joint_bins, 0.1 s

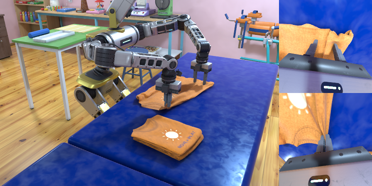R joints 102 40 -110 98 -82 77 -39, 464 -180 37, 0 0 -100, 100 7 0, 4. L joints 105 37 -118 90 103 -72 -52, 491 197 23, 0 0 -100, 99 -16 0, 50. Torso joints 230. Base. Camera 924 -1173 615, -48 77 -43, 85 52 -1

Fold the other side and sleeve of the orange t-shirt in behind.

128 128 128 128 128 128 128 11 127 128 128 127 127 129 128 117 128 128 128 128
